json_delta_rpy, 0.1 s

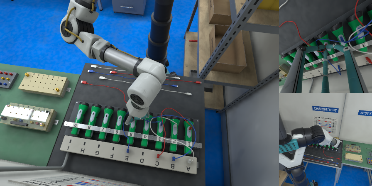R 471 -376 884, -5 -13 -99, 100 -3 -5, 3, tips 0 -8 199, 7 4 199, -7 4 199. Base. Camera 668 -429 1594, -39 17 -91, 40 92 0

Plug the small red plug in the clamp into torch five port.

{"arm": {"position": {"x": -0.4, "y": -0.2, "z": 0.2}, "grip": 0.10, "index": {"index_x": 1.0, "index_y": 0.8, "index_z": 0.1}}}
